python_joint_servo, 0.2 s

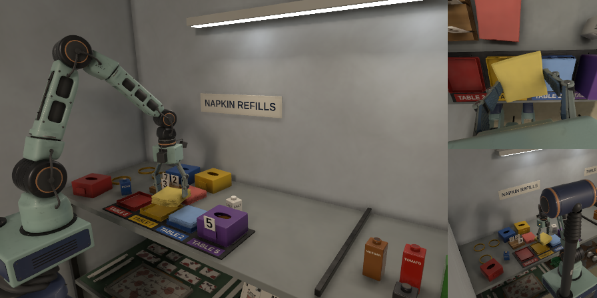R joints -1 19 -15 117 6 45 -31, 437 -87 98, 0 -1 -100, 24 -97 1, 102. Torso joints 336. Base. Camera -323 -917 562, 77 58 -27, 60 -80 -3
arm.servo_j([-0.025, 0.327, -0.265, 2.044, 0.107, 0.782, -0.547])
arm.gripper.move(0.102)
torso.move(0.336)
base.move(0.000, 0.000, 0.000)

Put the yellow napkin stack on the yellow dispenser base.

arm.servo_j([-0.117, 0.321, -0.276, 2.115, 0.130, 0.721, -0.305])
arm.gripper.move(0.101)
